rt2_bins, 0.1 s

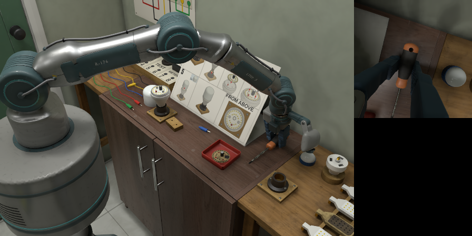R 507 -600 18, 22 -8 -97, -38 -92 -1, 31. Base. Camera -466 -731 863, 69 39 -62, 46 -88 -4

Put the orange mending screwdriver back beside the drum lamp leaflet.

0 128 128 128 128 128 128 194 128 128 128
